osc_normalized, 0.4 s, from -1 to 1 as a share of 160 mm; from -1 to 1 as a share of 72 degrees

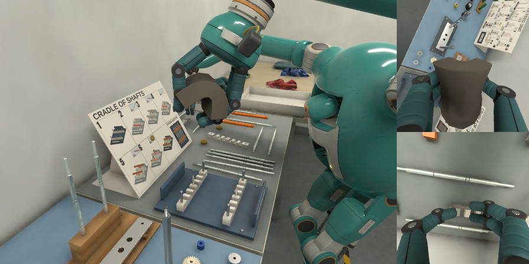R 557 -457 58, 0 -2 -100, 26 97 -2, 19, tips 0 -18 130, 12 18 131, -12 18 131. L 619 408 408, 50 10 -86, 86 -3 50, 25, tips 0 22 146, 12 -20 147, -12 -20 147. Base. Camera 651 788 554, -9 -90 -43, -100 10 1

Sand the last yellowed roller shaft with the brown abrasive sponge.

[0.000, 0.000, 0.000, 0.000, 0.000, 0.000, 0.70, 0.000, 0.000, 0.000, 0.000, 0.000, 0.000, 0.000, 0.000, 0.000, 0.000, 0.000, 0.000, 0.000, 0.000, 0.000, 0.66, 0.000, 0.000, 0.000, 0.000, 0.000, 0.000, 0.000, 0.000, 0.000, -0.361, -0.032, -0.138]
